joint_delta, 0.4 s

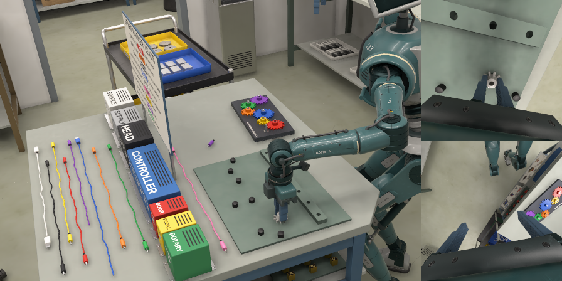R joints 157 42 -120 98 -42 104 -131, 355 -218 351, 0 0 -100, 0 100 0, 110. L joints 87 103 -92 79 92 -85 17, 263 675 27, 0 0 -100, -65 76 0, 20. Torso joints 331. Base. Camera -63 1774 986, 37 -77 -52, -92 -38 -8

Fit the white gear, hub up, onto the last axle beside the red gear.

L513501583547484407539480
